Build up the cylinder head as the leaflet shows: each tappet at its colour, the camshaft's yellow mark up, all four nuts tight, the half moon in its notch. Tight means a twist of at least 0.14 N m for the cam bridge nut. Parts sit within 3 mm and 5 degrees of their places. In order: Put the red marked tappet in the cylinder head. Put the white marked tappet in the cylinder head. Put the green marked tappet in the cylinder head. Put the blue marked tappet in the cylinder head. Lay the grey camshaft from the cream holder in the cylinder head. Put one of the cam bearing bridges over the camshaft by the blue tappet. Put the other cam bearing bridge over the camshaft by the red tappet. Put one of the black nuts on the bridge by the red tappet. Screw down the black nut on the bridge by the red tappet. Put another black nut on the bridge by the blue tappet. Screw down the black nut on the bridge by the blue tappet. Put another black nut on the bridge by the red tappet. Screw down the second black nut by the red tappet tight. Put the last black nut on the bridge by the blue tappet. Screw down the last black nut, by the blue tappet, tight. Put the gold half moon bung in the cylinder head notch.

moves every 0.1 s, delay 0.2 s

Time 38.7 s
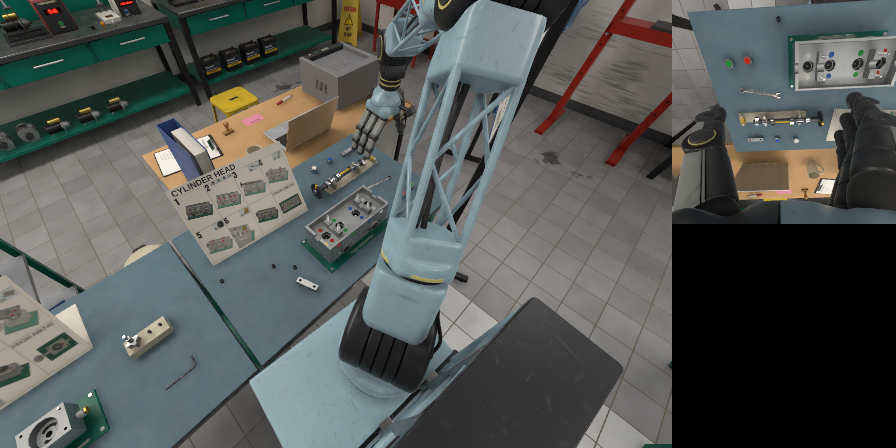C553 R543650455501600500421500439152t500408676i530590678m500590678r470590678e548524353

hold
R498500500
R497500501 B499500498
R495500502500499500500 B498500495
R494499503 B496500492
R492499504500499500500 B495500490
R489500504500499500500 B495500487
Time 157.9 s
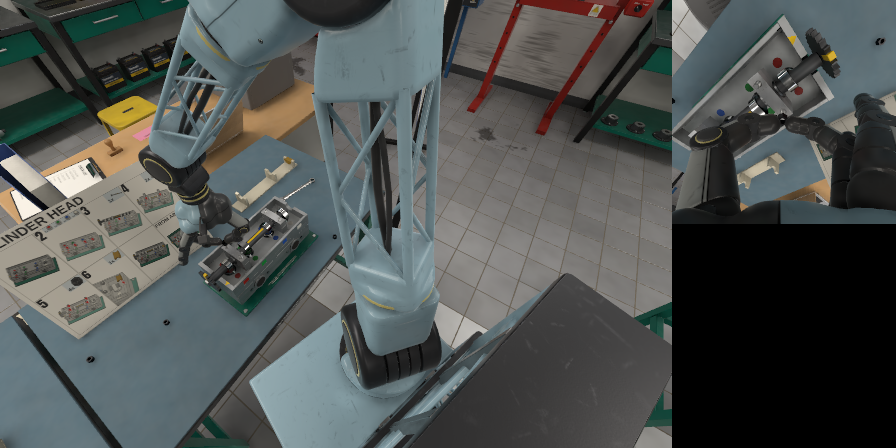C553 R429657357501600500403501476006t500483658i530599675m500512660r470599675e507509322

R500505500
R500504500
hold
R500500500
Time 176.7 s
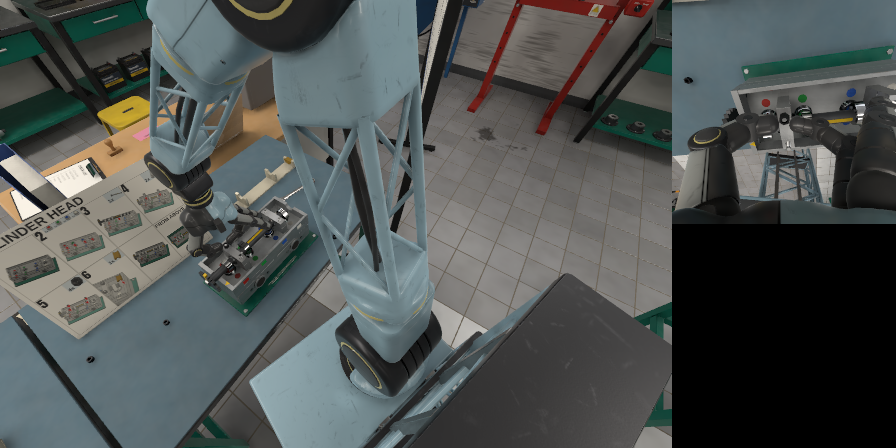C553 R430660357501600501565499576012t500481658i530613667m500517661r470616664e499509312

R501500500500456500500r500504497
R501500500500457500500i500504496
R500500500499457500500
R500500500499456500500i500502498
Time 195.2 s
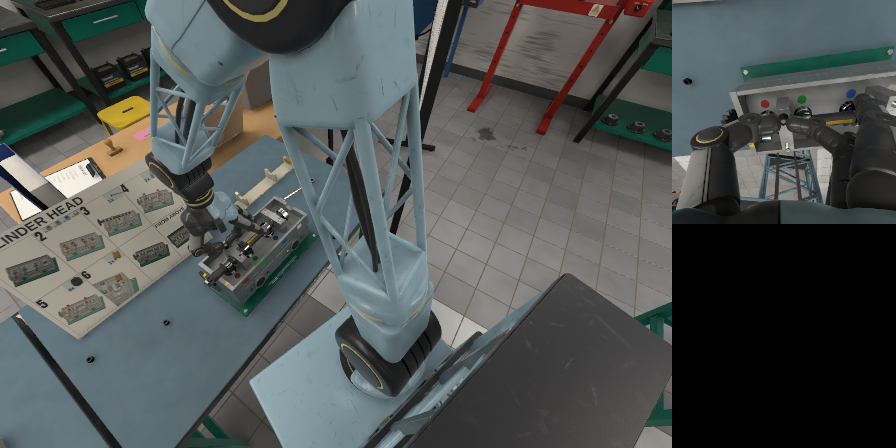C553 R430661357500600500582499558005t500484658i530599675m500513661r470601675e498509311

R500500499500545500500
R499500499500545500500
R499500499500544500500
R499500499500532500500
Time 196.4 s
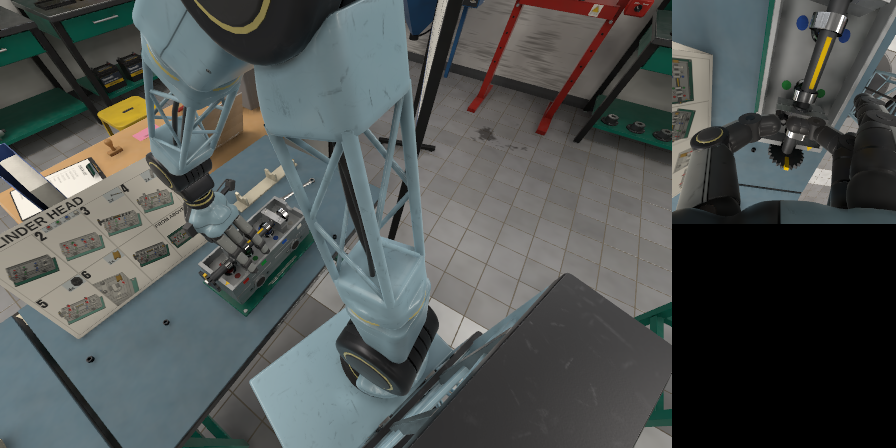C553 R430661357500600501592500462006t500484658i530599675m500513661r470603673e496508308

R499500500500455500500t500498500m500501499e504500508
R500500500500456500500t500497500i500505497m500503499r500504498
R500500500500456500500t500498500i500506497m500503499r500504497
R500500500499456500500i500510494r500508495
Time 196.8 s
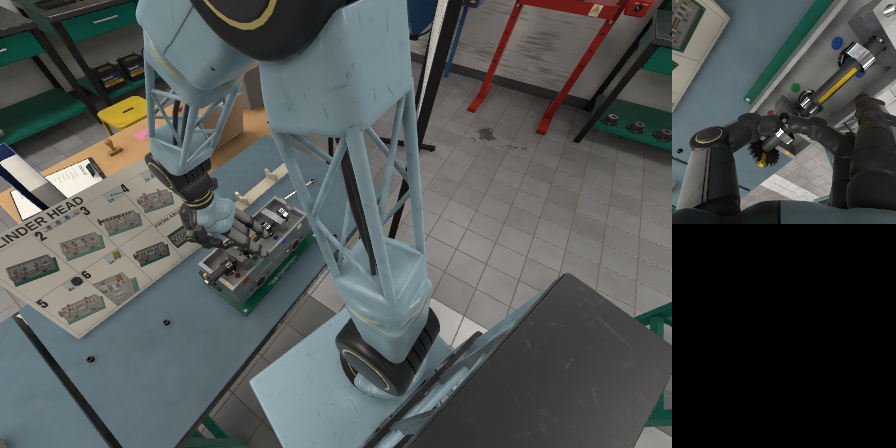C553 R430661357501600501598499522009t500483658i530599675m500515661r470602674e498509311

R500500500499457500500i500513491m500501500r500508495
R501500500500457500500i500515489m500499500r500515489
R501500500500456500500i500512491r500510493
R500500500500456500500i500509493r500508493
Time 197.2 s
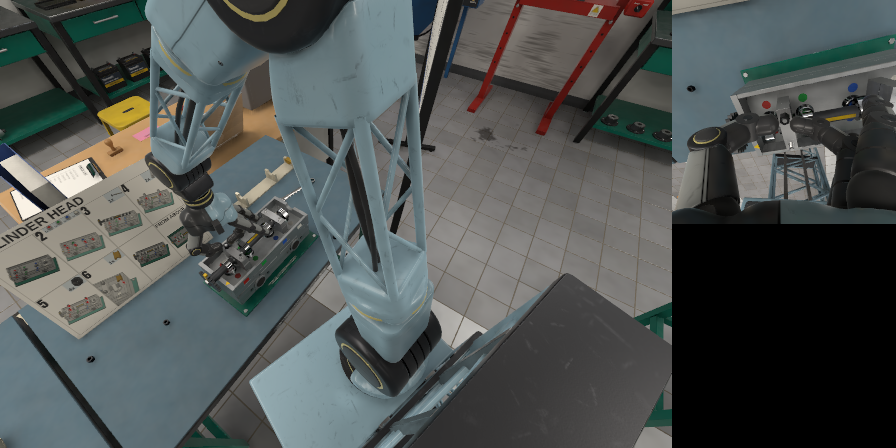C553 R430661357501600500566500575013t500481658i530612667m500518660r470609669e499509313

R500500501500457500500i500505495r500509493
R500500500500456500500i500503497
R501500499500455500500i500502498
R501500500500455500500i500503497r500502498
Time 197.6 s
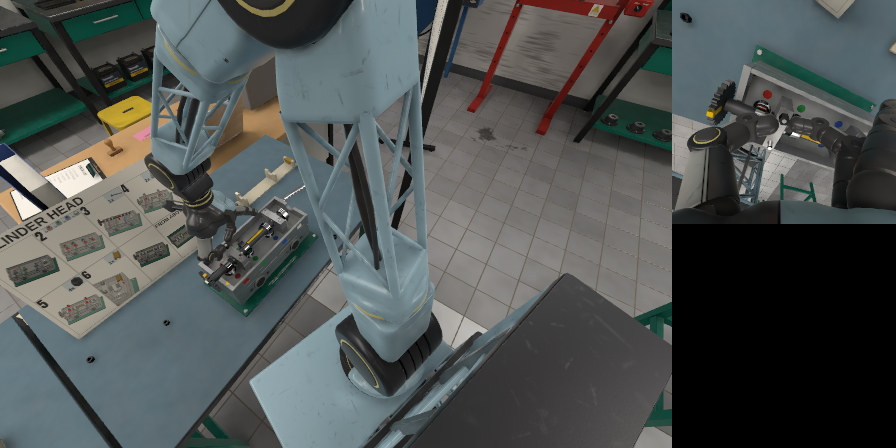C553 R430661357501600501508499600012t500481658i530622659m500517660r470621660e500509314

R500500500500455500500
R500500500499454500500i500505496
R500500500499454500500i500503497e506502509
R500500500500455500500i500504496
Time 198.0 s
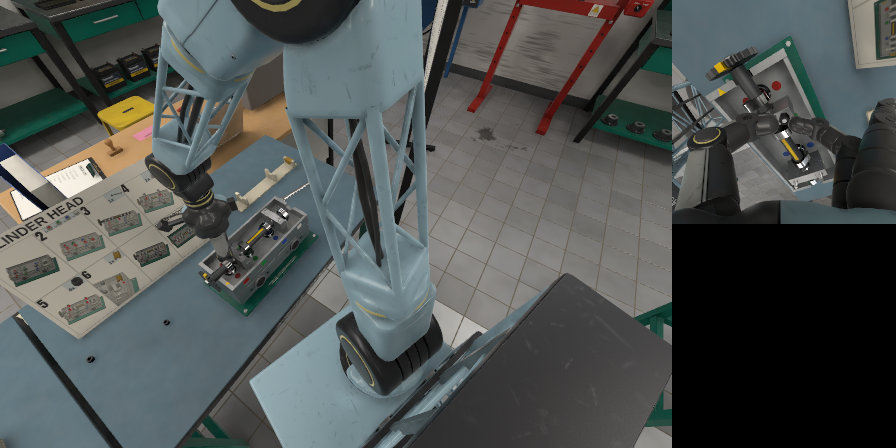C553 R430661357500600501452500588012t500481658i530620661m500517660r470624657e501509316

R501500500500455500500i500502498
R500500500500455500500
R500500501500455500500
R500500500500455500500
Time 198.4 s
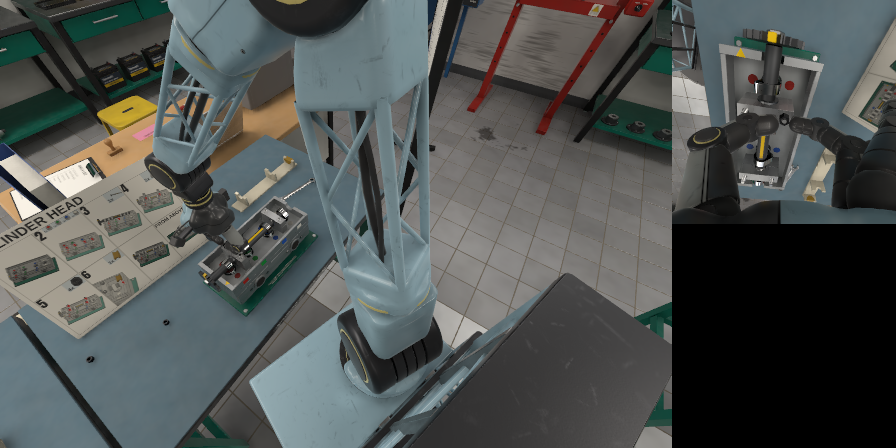C553 R430660357501600500405500531012t500481658i530625657m500517660r470624657e503509319

R500500500500454500500
R500500500500454500500e506502512
R501500500500460500500
R501500500500477500500
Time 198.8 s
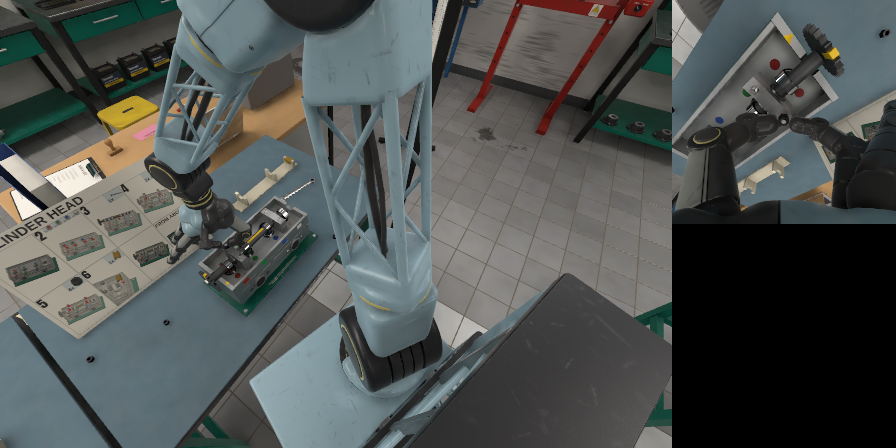C553 R430660357500600501403501474012t500481658i530625656m500517660r470624657e505510321

R500500500
hold
hold
Rt500502500m500497500
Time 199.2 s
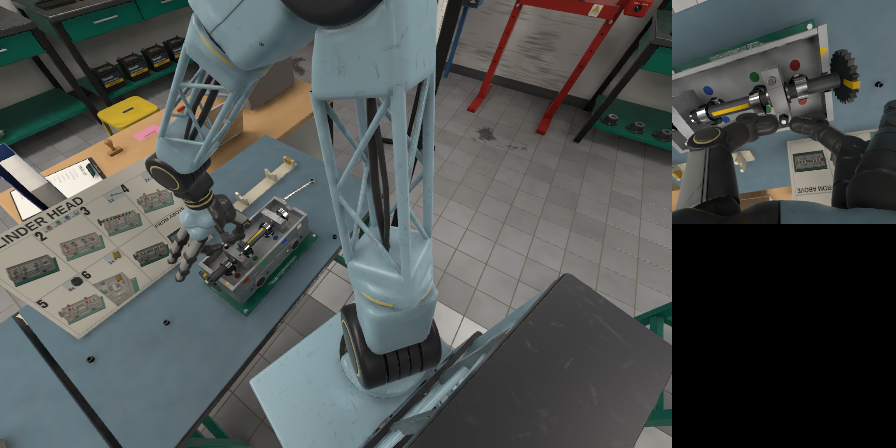C553 R430661357500600501420501440012t500481658i530625656m500517660r470624657e507510324

R500500500500502500500t500505500m500495500
R499500500m500495500
R499500500500505500500t500504500m500495500
R500500500500520500500t500500499m500499499
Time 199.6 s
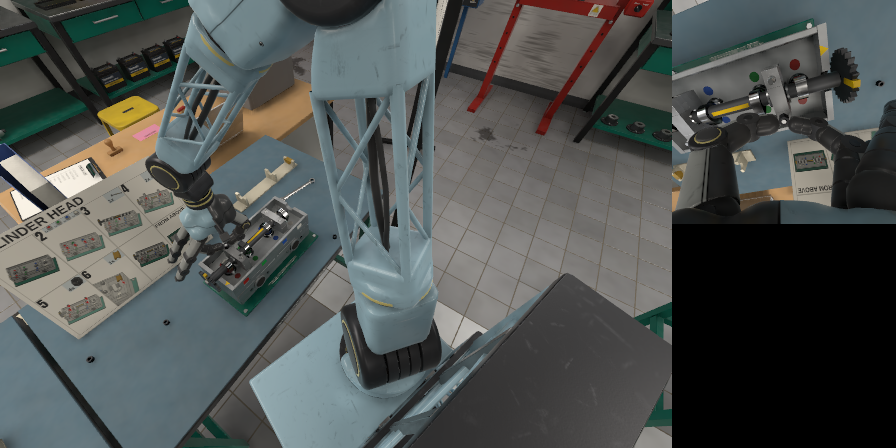C553 R430661357500600501419501441008t500483658i530625656m500514660r470624657e506510324

R500500500500537500500t500502498i500497503m500495497r500498502
R500500500500545500500t500504497i500493506m500492495r500493506
R500500500500546500500t500505496i500493506m500490494r500493506
R500500500500546500500i500492506r500492506
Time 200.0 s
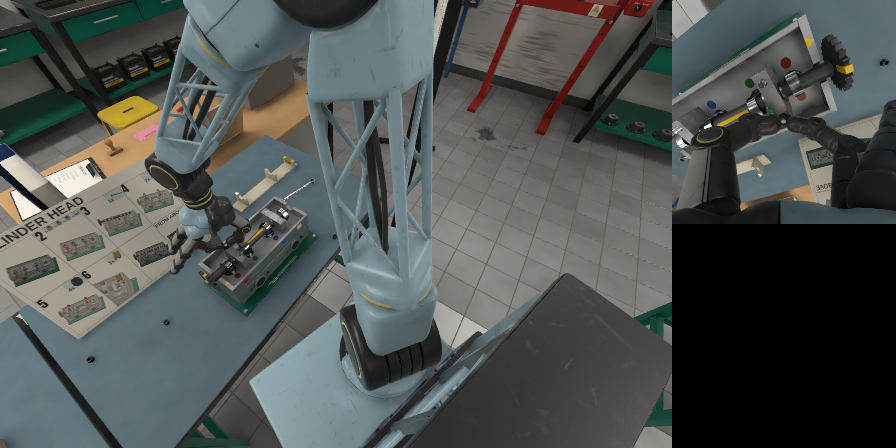C553 R430661357501600500403501474006t500484658i530624658m500513661r470623658e505510322

R500500500500545500500t500506497i500492506m500489495r500492506
R500500500500545500500i500492506r500492506
R500500500500545500500i500492505m500490495r500492505
R501500499500545500500i500492505r500492505
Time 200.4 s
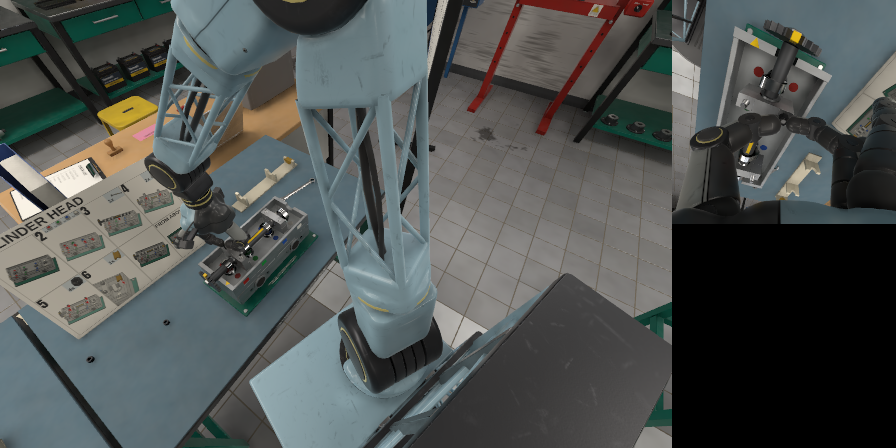C553 R430661357501600500405501532006t500484658i530615665m500513660r470615665e503509319

R500500499500545500500i500492505r500492505
R500500499501545500500i500492505r500492505
R500500499501545500500i500493504r500492504
R500500499500545500500
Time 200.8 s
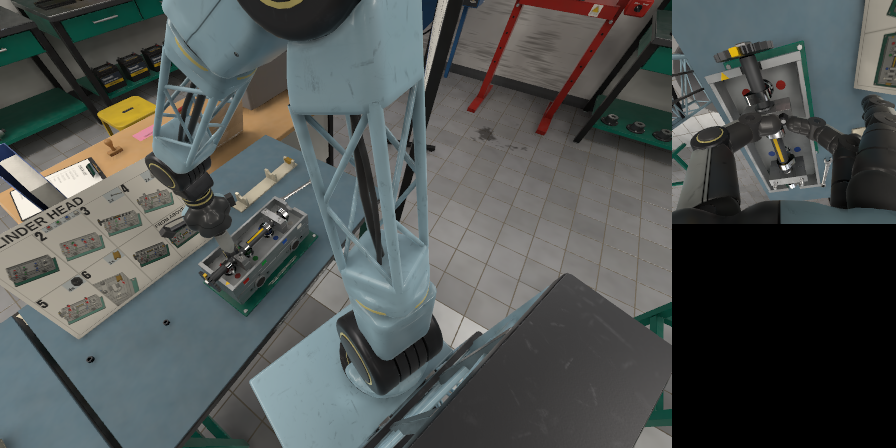C553 R430661357501600500451500587005t500484658i530604672m500513661r470604672e501509316

R500500499500544500500
R500500499500544500500i500498501m500489494r500497501
R500500499500545500500
R500500499500545500500
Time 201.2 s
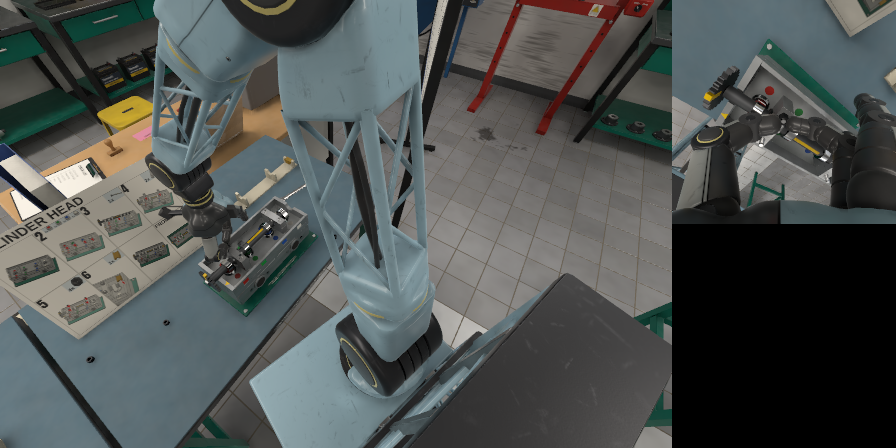C553 R430661357501600500506500600005t500484658i530599675m500513661r470597675e499509314

R500500499500545500500
R499500499500545500500
R499500499500545500500
R499500499500545500500
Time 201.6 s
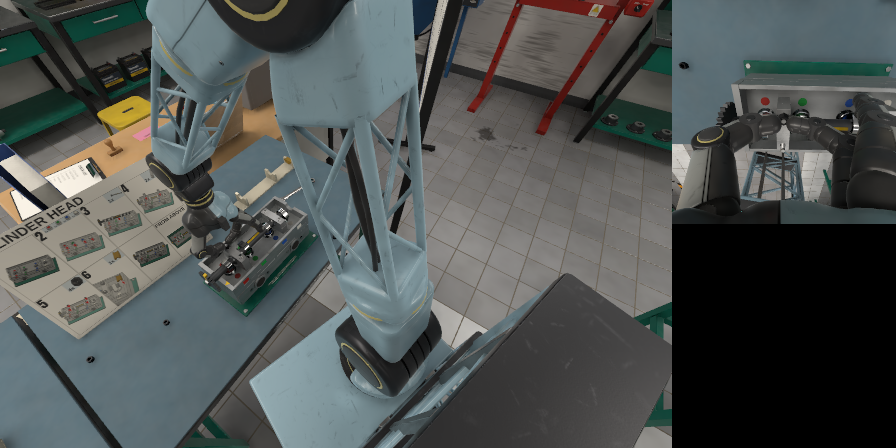C553 R430661357500600500566500575005t500485658i530598676m500513661r470595676e498509312

R499500499500545500500
R499500499500545500500
R499500499500545500500
R499500499500544500500
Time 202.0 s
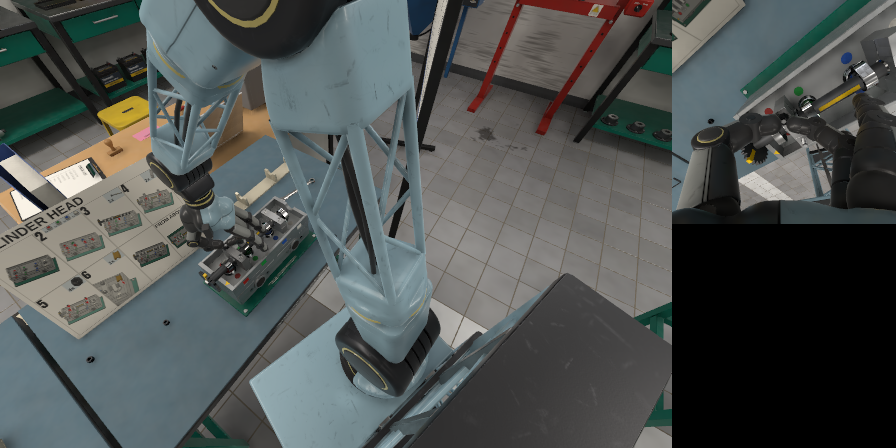C553 R430661357500600500599500511005t500485658i530598676m500513661r470595676e496509310

R499500499500530499500
R499500499500512499500
R499500499500502500500
hold
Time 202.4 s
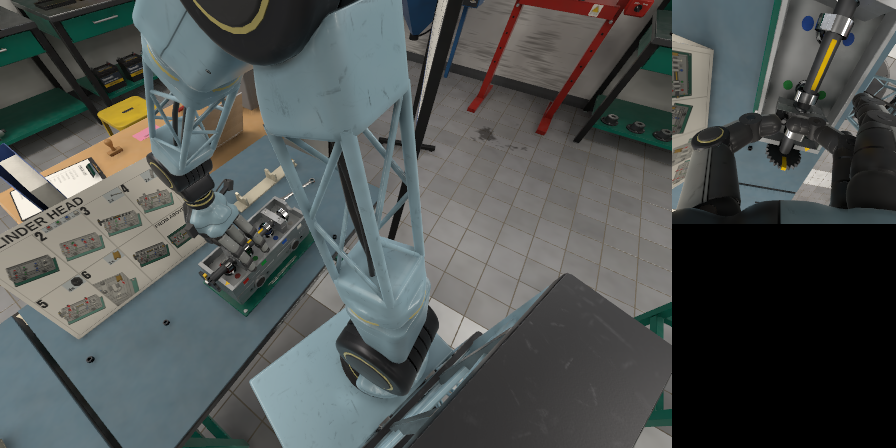C553 R430661357500600500592500462005t500485658i530598676m500513661r470595676e496509308

R500500500500500500500
hold
hold
hold
Ri500499500m500490494
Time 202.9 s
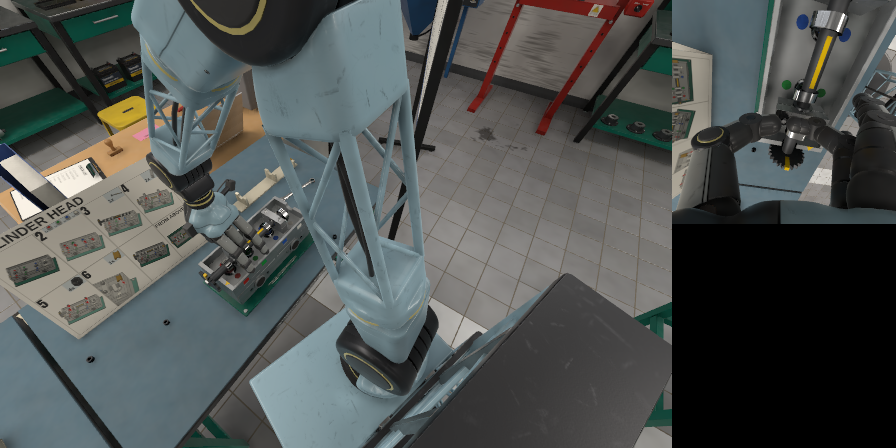C553 R430661357501600500591500459005t500485658i530597676m500513661r470595676e496509308

R499500499t500503498m500495497
R499500499500497500500t500499500i500501500m500499500
R499500499500483500500i500501500m500501500
R499500500500467500500
R499500500500458500500t500498500m500501500
R500500500500456500500t500497500m500502499
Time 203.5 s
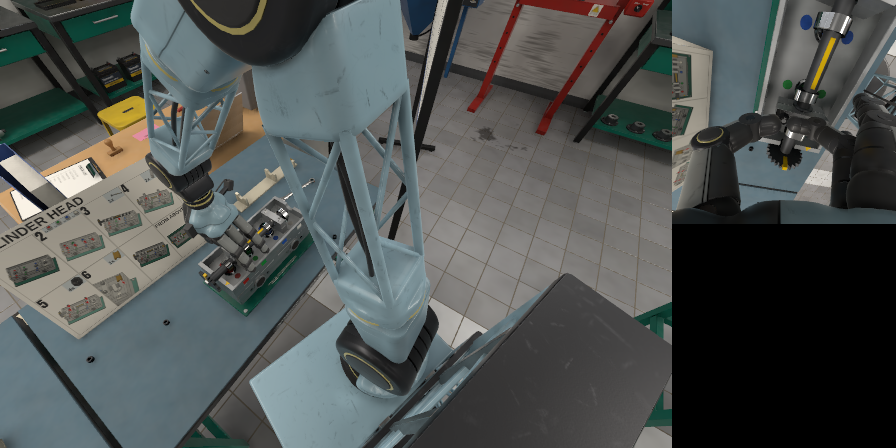C553 R430661357501600500597499474007t500484658i530598676m500514661r470595676e496509309

R500500500500456500500t500497500m500502499
R500501501500456500500m500502499
R500500500500456500500i500511494m500501500r500512494
R501500500500456500500i500515491r500520489
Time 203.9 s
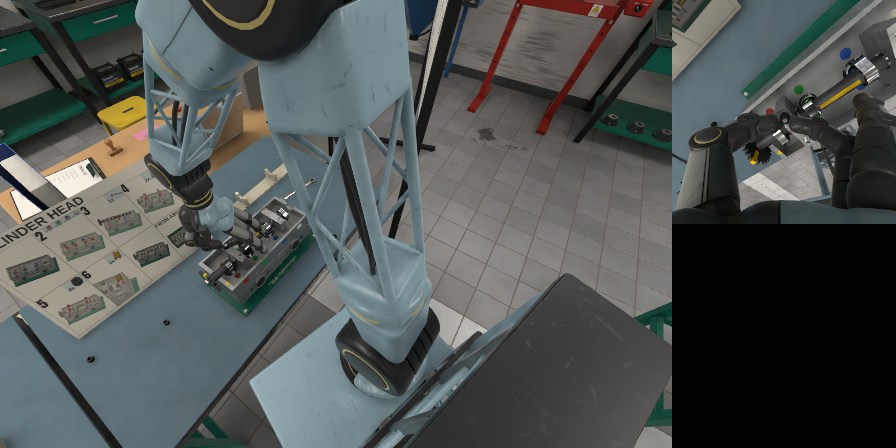C553 R430661357501600501596499529011t500482658i530598676m500516660r470595676e497509310

R501500500500457500500i500514491r500520488
R500500500499457500500i500512492m500499500r500516489
R500500500499456500500i500512491r500511491
R500500500500456500500i500510492r500507494
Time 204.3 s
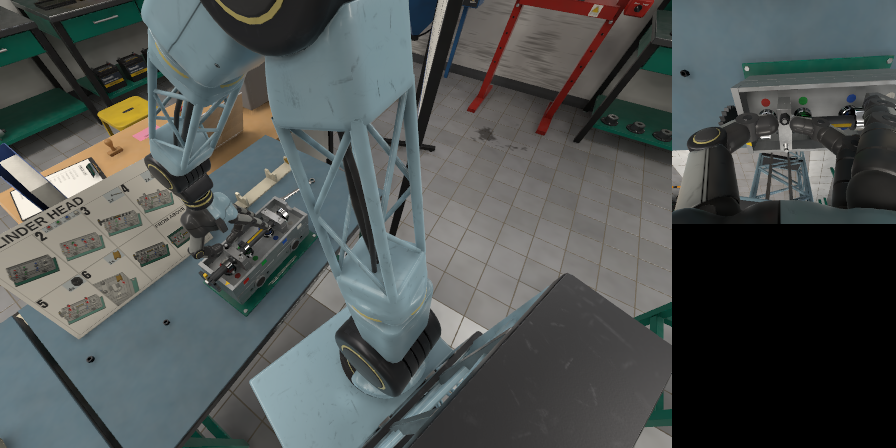C553 R430661357501600501559499581013t500481658i530611668m500517660r470612667e498509312

R501500500500457500500
R500500500500457500500i500503497r500502498
R501500500500456500500
R500500500500455500500i500501498r500501499e506501508
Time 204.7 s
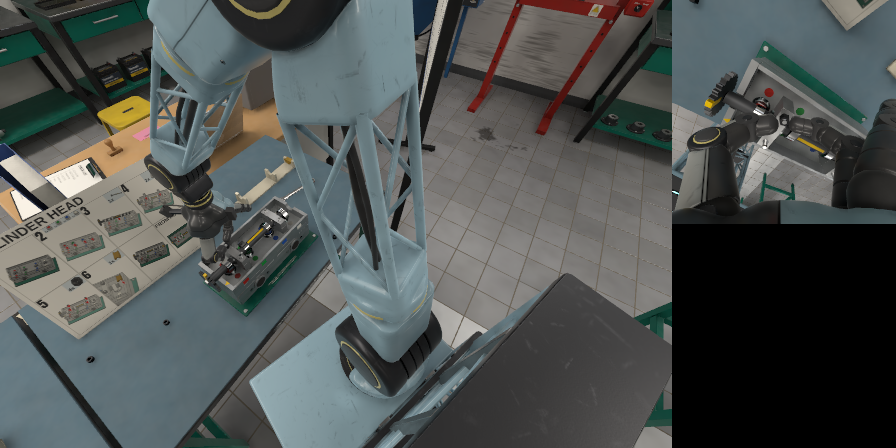C553 R430661357501600501492500600012t500481658i530623658m500516660r470623658e499509314

R500500500499455500500i500504496
R500500501499455500500i500503497
R500500500500455500500i500503497
R500499500500455500500i500503497
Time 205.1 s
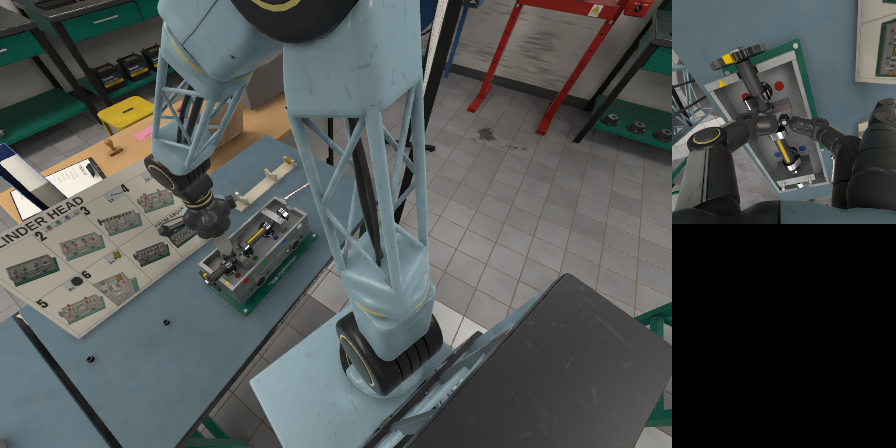C553 R430661357501600500439500579012t500481658i530621661m500516660r470624657e501509316

R501500500500455500500i500503497
R501500500500454500500i500503497
R500500500500454500500i500503497
R500500500500455500500i500503497
